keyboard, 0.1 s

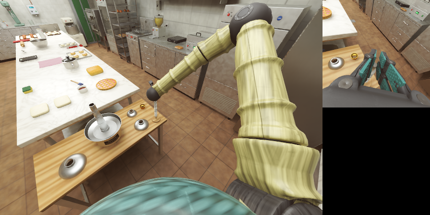R -51 540 733, -3 56 83, 100 0 3, 12. Camera 863, 0 69 72, 100 0 0

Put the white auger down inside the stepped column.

> a7 r16 s3 q1 x12
